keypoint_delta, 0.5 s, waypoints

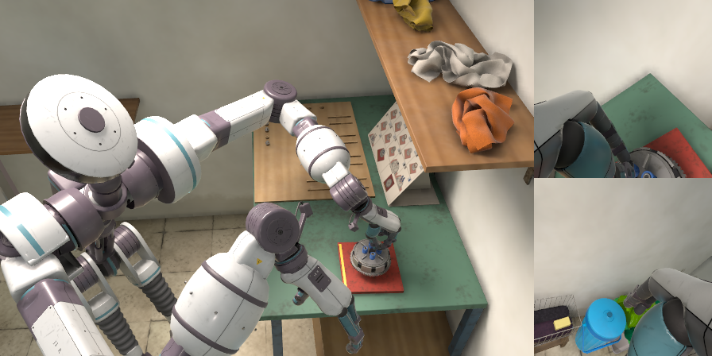R 83 893 507, 0 100 0, 75 0 -66, 119, tips 21 -14 152, 30 130 154, 6 130 155. L 308 1225 950, -1 100 0, -100 -1 -4, 0, tips 22 -45 153, 25 -68 155, 9 -55 79. Base. Camera 1351, -3 69 72, 100 4 0

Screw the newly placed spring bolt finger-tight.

R500500500t500500500 L500501501500500506499500496t504469487i506529486m500500500 B500500500
